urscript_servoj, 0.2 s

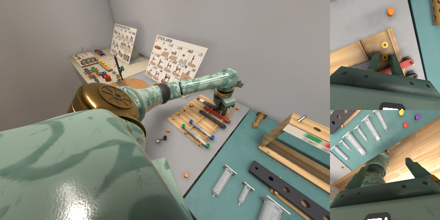R joints 126 58 -75 134 -106 132 -146, 347 -222 256, 0 0 -100, 0 -100 0, 110. L joints 62 43 -37 87 92 -111 -135, 619 332 19, 25 -8 -97, -26 -97 1, 30. Torso joints 204. Base. Head 66 46. Camera 160 74 458, 28 64 -72, 91 -41 0
servoj([2.1982, 1.0102, -1.3123, 2.3433, -1.8518, 2.3004, -2.5501]) # right
rq_move(0) # right
servoj([1.0780, 0.7540, -0.6462, 1.5151, 1.6081, -1.9428, -2.3477]) # left
rq_move(186) # left
set_torso([0.204])
set_base([0.000, 0.000, 0.0000])
set_head([1.1512, 0.7999])

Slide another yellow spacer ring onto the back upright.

servoj([1.0778, 0.7530, -0.6470, 1.5147, 1.6071, -1.9426, -2.3474]) # left
rq_move(200) # left
set_base([0.000, 0.000, -0.0001])
